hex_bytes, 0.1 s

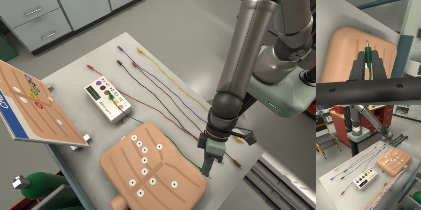R 164 580 71, -14 74 -66, -27 -67 -69, 11. Camera 741, 2 89 45, 100 -2 0

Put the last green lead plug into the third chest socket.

6DA8187D97C772F6BAFFF
